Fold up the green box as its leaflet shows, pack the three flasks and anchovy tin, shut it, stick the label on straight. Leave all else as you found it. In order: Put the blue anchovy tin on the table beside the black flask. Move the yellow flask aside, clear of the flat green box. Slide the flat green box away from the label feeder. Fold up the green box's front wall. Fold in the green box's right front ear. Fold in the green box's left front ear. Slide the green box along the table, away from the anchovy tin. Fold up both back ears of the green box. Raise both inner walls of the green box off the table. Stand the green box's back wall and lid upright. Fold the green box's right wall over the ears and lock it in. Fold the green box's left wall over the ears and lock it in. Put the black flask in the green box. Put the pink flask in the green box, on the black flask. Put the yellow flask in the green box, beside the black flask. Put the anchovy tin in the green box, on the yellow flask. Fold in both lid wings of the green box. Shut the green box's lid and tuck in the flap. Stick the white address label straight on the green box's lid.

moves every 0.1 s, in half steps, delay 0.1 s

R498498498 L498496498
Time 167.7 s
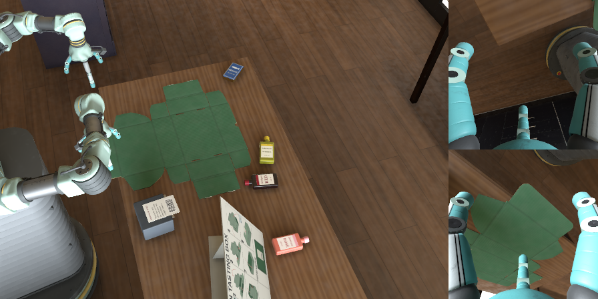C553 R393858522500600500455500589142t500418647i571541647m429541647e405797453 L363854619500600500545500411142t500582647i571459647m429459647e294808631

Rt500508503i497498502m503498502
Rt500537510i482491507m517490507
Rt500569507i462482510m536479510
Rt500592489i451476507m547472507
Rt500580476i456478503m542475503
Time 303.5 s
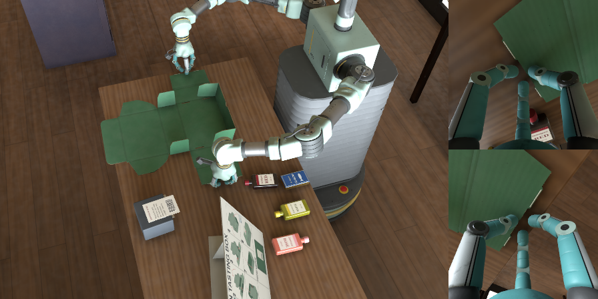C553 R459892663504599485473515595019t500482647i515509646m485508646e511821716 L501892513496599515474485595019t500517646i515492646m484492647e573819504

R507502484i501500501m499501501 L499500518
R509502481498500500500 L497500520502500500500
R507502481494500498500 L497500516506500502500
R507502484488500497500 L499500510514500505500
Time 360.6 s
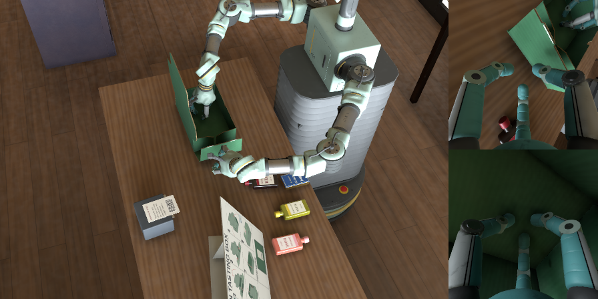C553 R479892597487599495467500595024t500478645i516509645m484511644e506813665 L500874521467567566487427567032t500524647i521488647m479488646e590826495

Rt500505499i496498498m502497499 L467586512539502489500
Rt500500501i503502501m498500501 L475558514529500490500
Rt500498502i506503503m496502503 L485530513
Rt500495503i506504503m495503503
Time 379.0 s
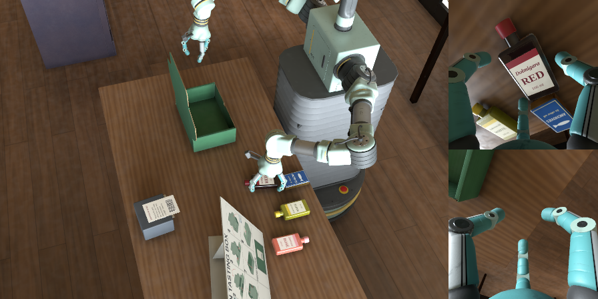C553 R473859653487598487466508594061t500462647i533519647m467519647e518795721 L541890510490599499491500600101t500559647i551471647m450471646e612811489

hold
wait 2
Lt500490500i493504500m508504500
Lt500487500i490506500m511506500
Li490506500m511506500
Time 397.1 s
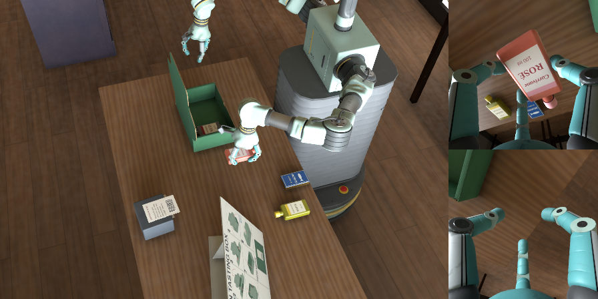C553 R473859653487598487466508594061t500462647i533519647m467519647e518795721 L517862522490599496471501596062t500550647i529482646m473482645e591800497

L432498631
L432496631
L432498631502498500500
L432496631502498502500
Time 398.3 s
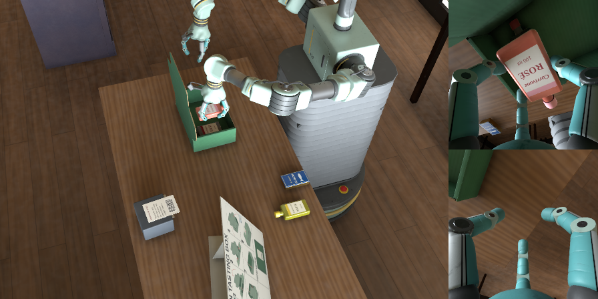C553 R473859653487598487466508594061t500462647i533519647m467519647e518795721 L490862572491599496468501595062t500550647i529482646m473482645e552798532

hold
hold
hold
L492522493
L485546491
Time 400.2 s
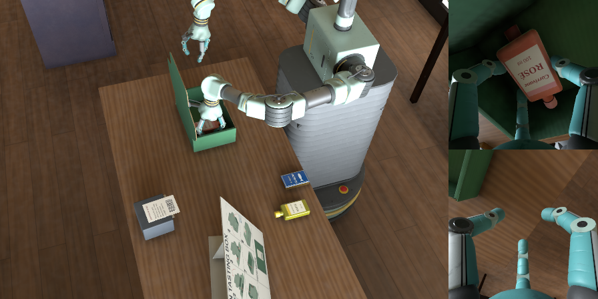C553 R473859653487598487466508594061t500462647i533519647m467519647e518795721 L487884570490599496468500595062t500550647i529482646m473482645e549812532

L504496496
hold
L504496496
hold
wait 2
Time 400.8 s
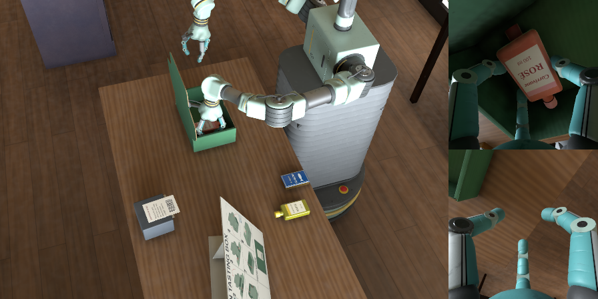C553 R473859653487598487466508594061t500462647i533519647m467519647e518795721 L487884570490599496468500595062t500550647i529481646m473481646e549812531

Lt500488498i498505499m503505499
Lt500499500i499500500m501500500
Lt500502500i501499500m499499500
Lt500503500i503499500m497499500
L502498500t500503500i504499500m496499500
Lt500507500i513495500m487495500
Lt500507500i515494501m484493501
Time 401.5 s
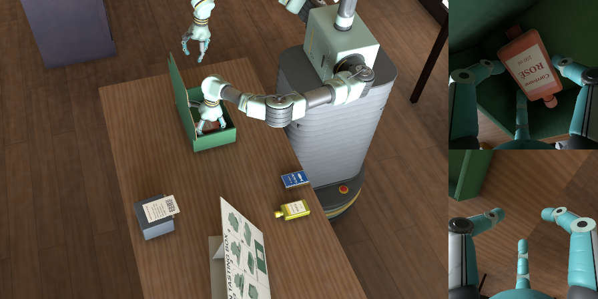C553 R473859653487598487466508594061t500462647i533519647m467519647e518795721 L487884570490599496468500595069t500554647i531479646m470480646e549812531

Lt500503500
Lt500498499
Lt500495500m496499500
Lt500495500
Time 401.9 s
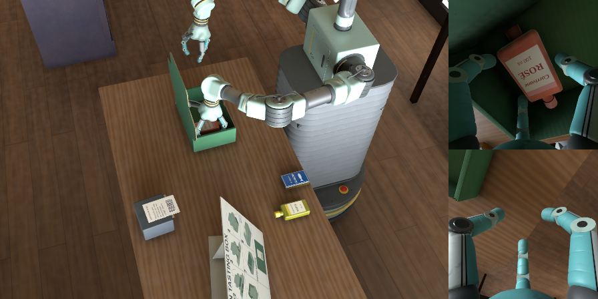C553 R473859653487598487466508594061t500462647i533519647m467519647e518795721 L487884570490599497468500595091t500557647i545474647m456473647e549812531

hold
hold
L506464500t500505500i506497500m495497500
L510432499
L516402497
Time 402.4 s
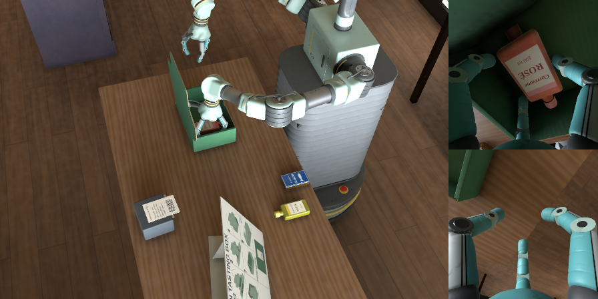C553 R473859653487598487466508594061t500462647i533519647m467519647e518795721 L487884570490599497468500595091t500554647i546473647m454473647e549812531

L529396490
L544406475500500498500
L562424454500500496500m499500500
L575450429502500494500
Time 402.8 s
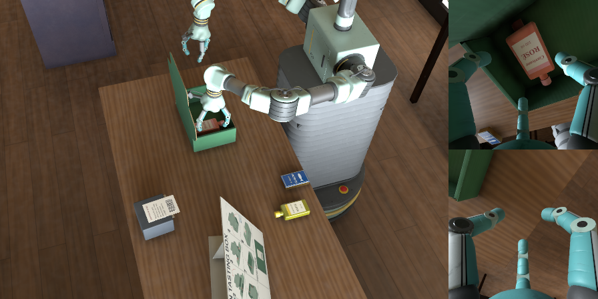C553 R473859653487598487466508594061t500462647i533519647m467519647e518795721 L490869569490599496468500595101t500559647i551471647m450471647e553802529

L587470408503500492500
L594486393503500492500
L599494387503500492500
L599498383503502492500
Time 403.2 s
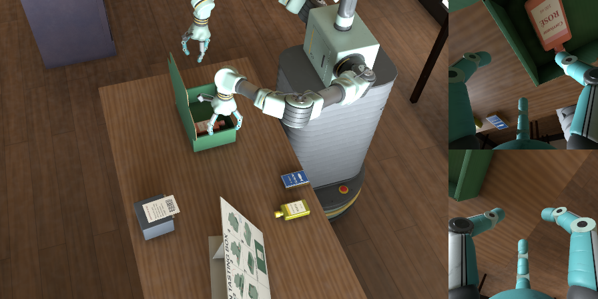C553 R473859653487598487466508594061t500462647i533519647m467519647e518795721 L504863554493600498468500595101t500559647i551471647m449471647e568798513

L599500383503502490500
L599500383503502490500
L599498383503500490500
L599500383503500492500
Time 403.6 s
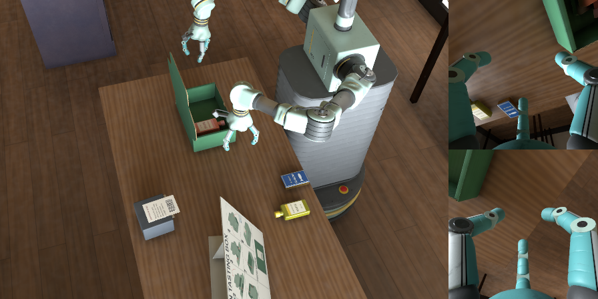C553 R473859653487598487466508594061t500462647i533519647m467519647e518795721 L517863538497600499469500595101t500559647i551471647m449471647e580798504

L599498383501500492500
L599500385501500492500
L599498385501502490500
L597498385503502490500
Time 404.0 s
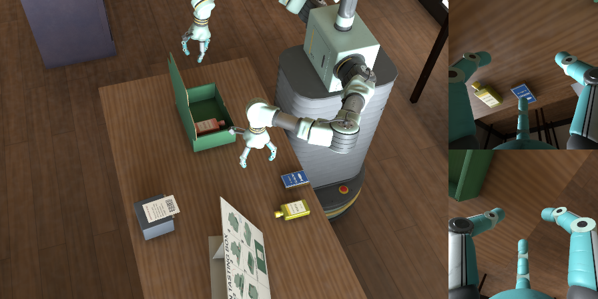C553 R473859653487598487466508594061t500462647i533519647m467519647e518795721 L533863520501600500469500595101t500559647i551471647m449471647e598800494

L597498385
L597502385503500492500
L597506387501500492500
L592518393501500492500
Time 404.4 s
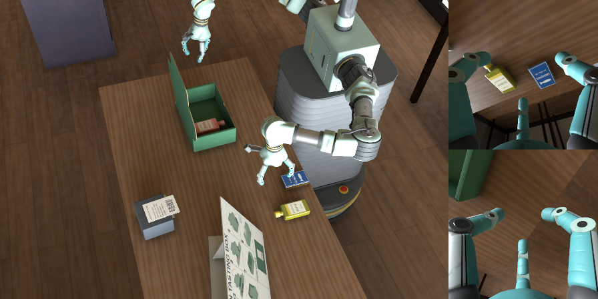C553 R473859653487598487466508594061t500462647i533519647m467519647e518795721 L548863501505600502470500595101t500559647i551471647m449471647e615803489

L586534400500500494500
L577558409500500494500
L568574421
L548564445
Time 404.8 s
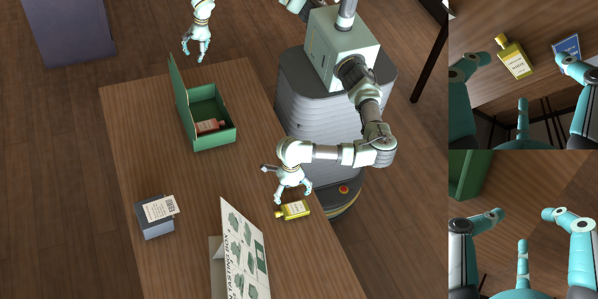C553 R473859653487598487466508594061t500462647i533519647m467519647e518795721 L561868485509600503470500595101t500559647i551471647m449471647e627809488

hold
hold
hold
hold
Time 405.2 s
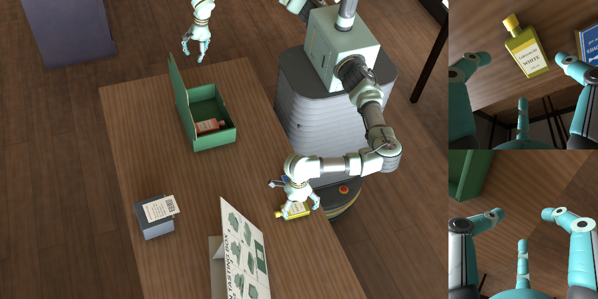C553 R473859652487598487466508594061t500462647i533519647m467519647e518795721 L567876478510599503470500595101t500559647i551471647m449471647e631813487

hold
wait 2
L500496504
L500496506
hold
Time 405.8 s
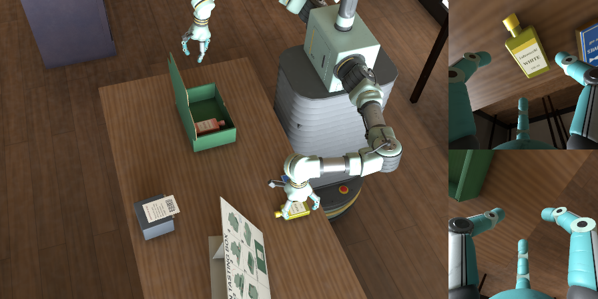C553 R473859653487598487466508594061t500462647i533519647m467519647e518795721 L567876478510599503470500595101t500559647i551471647m449471647e631813487

hold
hold
hold
L506524504
L508552507
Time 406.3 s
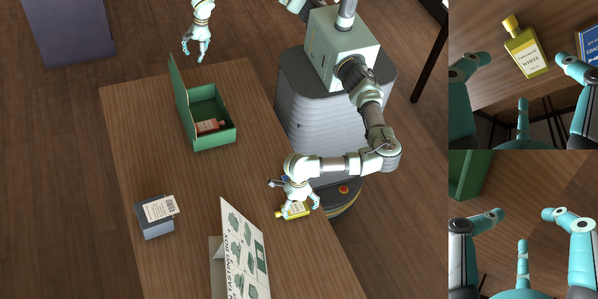C553 R473859653487598487466508594061t500462647i533519647m467519647e518795721 L567876478510599503470500595101t500559647i551471647m449471647e631813487

L510570507
L508568505e498526498
L504554504e494524498
L502542502
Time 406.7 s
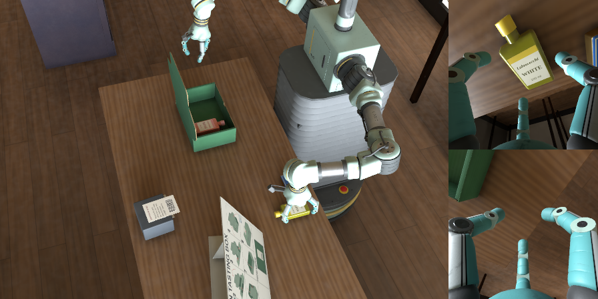C553 R473859653487598487466508594061t500462647i533519647m467519647e518795721 L568887479510599503470500595101t500559647i551471647m449471647e631816487

L502524502
L502512502
hold
hold
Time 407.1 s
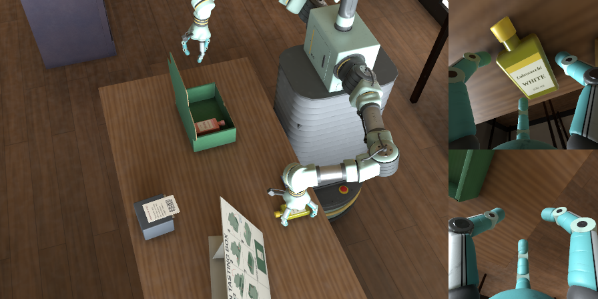C553 R473859652487598487466508594061t500462647i533519647m467519647e518795721 L568891479510599503470500595101t500559647i551471647m449471647e631819487

hold
Lt500496500i497502500m504502500
Lt500488500i490506500m510506500
Li490506500m510506500
Lt500491500i490506500m510506500
Lt500496500i495503500m504502500
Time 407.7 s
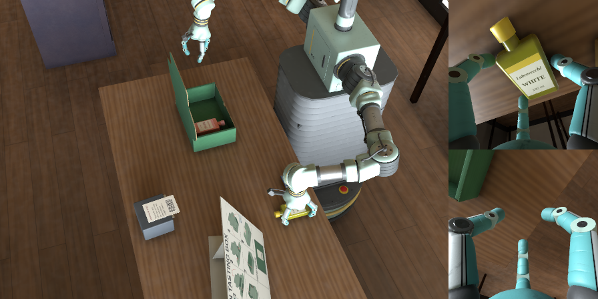C553 R473859653487598487466508594061t500462647i533519647m467519647e518795721 L568891479510599503470500595082t500549647i543476647m458476647e631819487

Lt500508500i496502500m504502500
Li500500499m504503500
hold
Lt500499500i499501500m501501500
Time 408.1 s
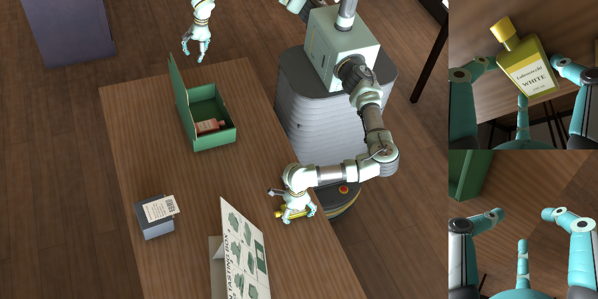C553 R473859653487598487466508594061t500462647i533519647m467519647e518795721 L568891479510599503470500595081t500555647i539477646m462477647e631819487

Lt500488499i488507498m510506497
Lt500478497i477513494m521512493
Lt500475495i471517490m527516490
Lt500476495i479515492m520514492
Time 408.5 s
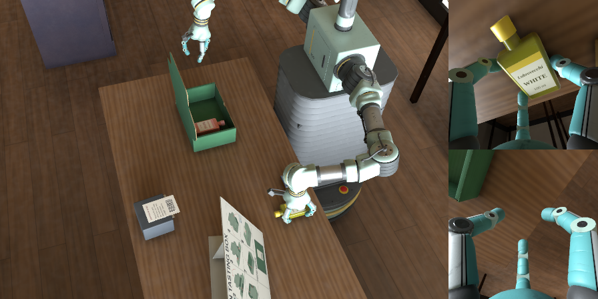C553 R473859653487598487466508594061t500462647i533519647m467519647e518795721 L568891479510599503470500595067t500550647i532480645m469480645e631819487

Lt500471493i484517493m516517493
Lt500476495i495515497m505515497
Lt500480497i500514499m500513500
Lt500483498i504512500m496511501
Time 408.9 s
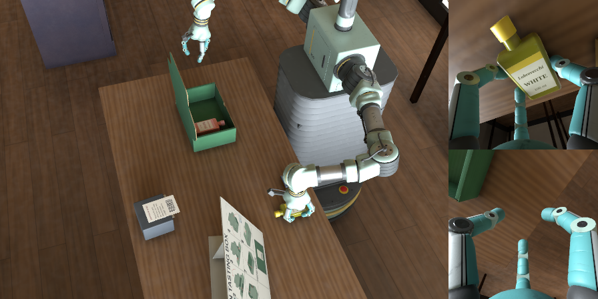C553 R473859652487598487466508594061t500462647i533519647m467519647e518795721 L568891479510599503470500595054t500549646i521481644m479481643e631819487

Lt500486498i506510500m493510501
Lt500488499i507508501m492507501
L500476504t500490499i508505501m491505501
L498442506
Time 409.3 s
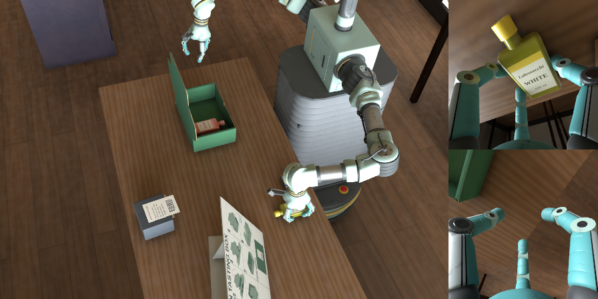C553 R473859653487598487466508594061t500462647i533519647m467519647e518795721 L568891479510599503470500595057t500551647i523482645m477482645e631819487

L495406510t500487499i504508500m496508500
L493378516t500479497i498512498m503512498
L488372521500496500500t500476496i493515496m507515496
L482380531500490500500t500478496
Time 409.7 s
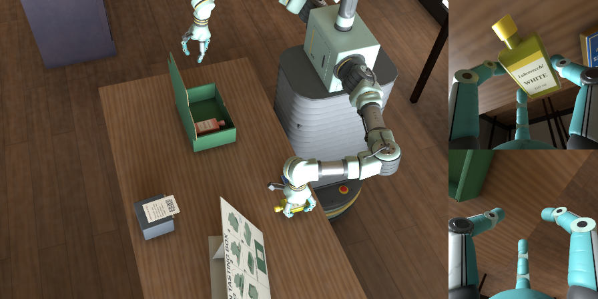C553 R473859652487598487466508594061t500462647i533519647m467519647e518795721 L567881479510599503470501595062t500551647i527482646m473482646e632817487

L475404540498482500500t500480496i495514496m504514496
L468430550496472502500t500481497i498513497m502513497
L461456559496462502500t500482498i499512498m501512498
L457476567496454502500
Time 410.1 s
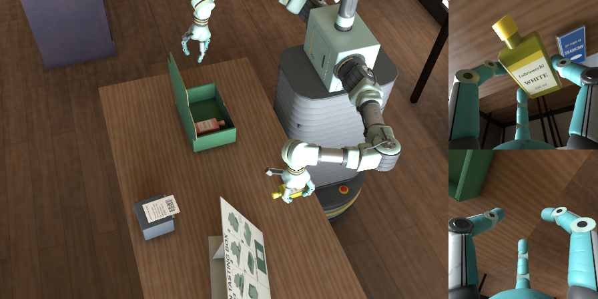C553 R473859653487598487466508594061t500462647i533519647m467519647e518795721 L564865485510600503463501593060t500551647i527483646m473483646e629811487

L455488571496450502500t500480497i498513497m503513497e452482504
L452494573496450502500t500478496i497514496m504514496e447482506
L452496573496448504500t500477496i496515496m504515496
L452496573496448504500
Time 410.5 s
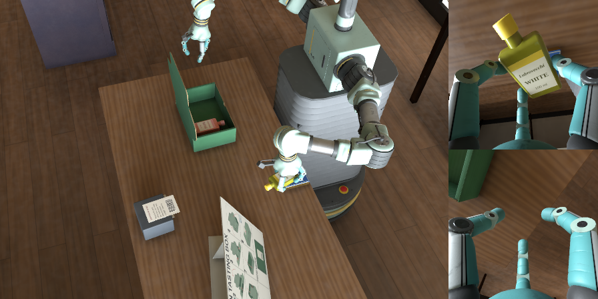C553 R473859652487598487466508594061t500462647i533519647m467519647e518795721 L557862495508600502440503580061t500552647i527483645m473483645e622809488

L452496573496448504500m504515496
L452496573496448504500t500476496i495515496
L452496573496448504500
L452496573496446504500
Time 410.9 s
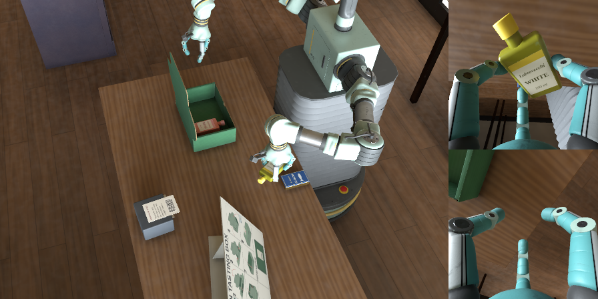C553 R473859653487598487466508594061t500462647i533519647m467519647e518795721 L549862506506600501421504561060t500552647i527484645m473483645e614807489

L452496573498446502500
L452496573498446504500
L452496573498448504500
L452496573498448504500
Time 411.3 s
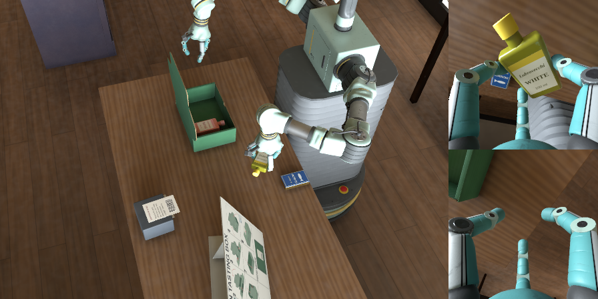C553 R473859653487598487466508594061t500462647i533519647m467519647e518795721 L541862517505600501407504535060t500552647i527484645m473483645e604807491

L452496573498448504500
L452496573498448504500
L452496573498448504500
L452496573498448504500
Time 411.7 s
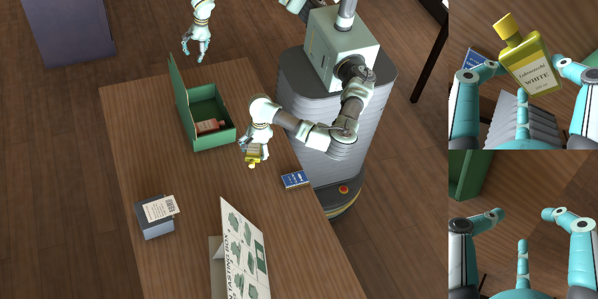C553 R473859653487598487466508594061t500462647i533519647m467519647e518795721 L532862529503600500400503505060t500552647i527484645m473484645e591807496

L452496573500446504500
L452496573500446504500
L453496571500446504500
L453496571500448504500
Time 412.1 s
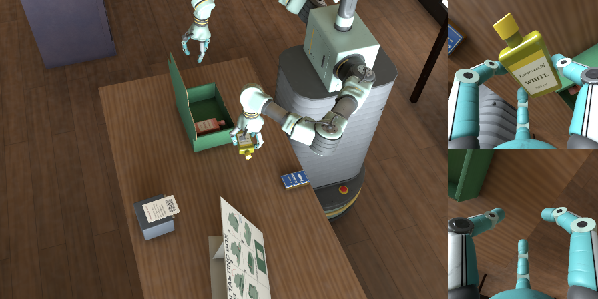C553 R473859653487598487466508594061t500462647i533519647m467519647e518795721 L525862539501600500402501479060t500552647i527484645m473484645e583808499

L453496571500448504500
L452496573500448506500
L452496573500448506500
L454496573500448506500
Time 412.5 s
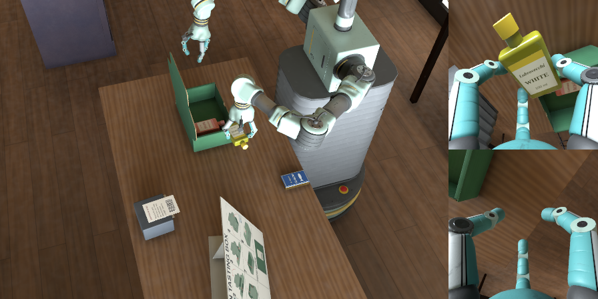C553 R473859653487598487466508594061t500462647i533519647m467519647e518795721 L517862550499600500412499453060t500552647i527484645m473484645e572809506

L455498571500448504500
L453496571500448504500
L453496571502448504500
L453498571502448504500
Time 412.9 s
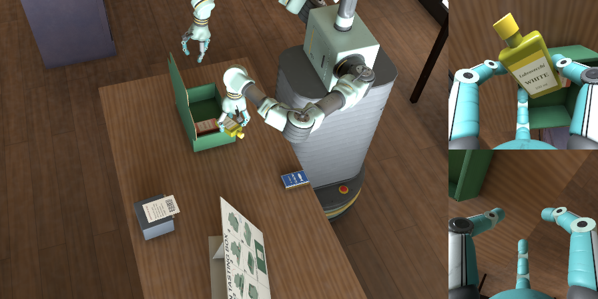C553 R473859653487598487466508594061t500462647i533519647m467519647e518795721 L509862561497600499429497430060t500552647i527484645m473484645e563810514

L453496571502448506500
L453496571502448506500
L455496571502448506500
L455498571502448504500
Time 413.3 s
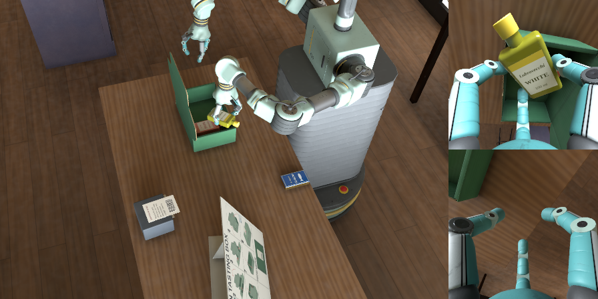C553 R473859653487598487466508594061t500462647i533519647m467519647e518795721 L501862572495600498451496413060t500552647i527484645m473484645e554812524

L455496571502448504500
L453496569502448506500
L453496569502448506500
L453496569504448506500
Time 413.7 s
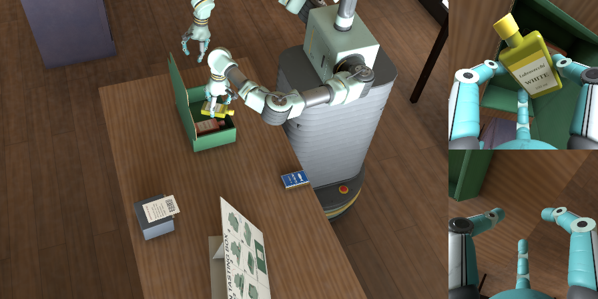C553 R473859653487598487466508594061t500462647i533519647m467519647e518795721 L493862585493600497481496402060t500552647i527484645m473484645e545813538

L455496571504448506500
L455496571504448506500
L455498571504448506500
L455498569504448506500
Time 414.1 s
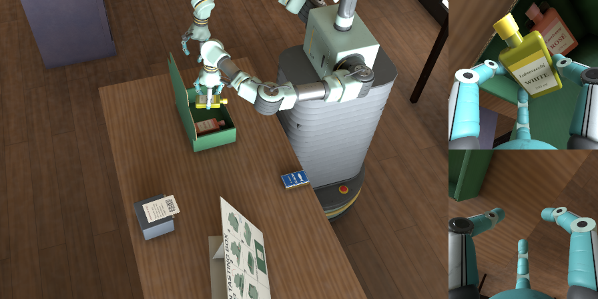C553 R473859653487598487466508594061t500462647i533519647m467519647e518795721 L486862595492600497506497400060t500552647i527484645m473484645e541814548

L462498557504456504500
L477496536502472504500
Li496515496m505515496
hold
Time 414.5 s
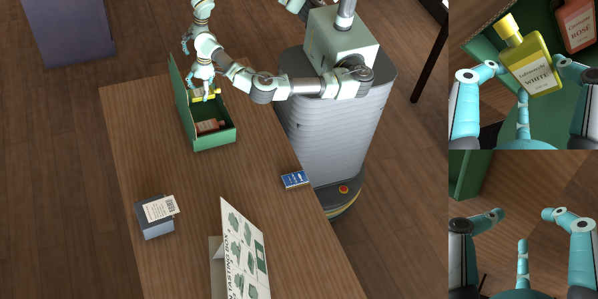C553 R473859653487598487466508594061t500462647i533519647m467519647e518795721 L479863604491599496531499405060t500552647i527484645m473484645e538814561

hold
hold
L502496500500500500500
hold
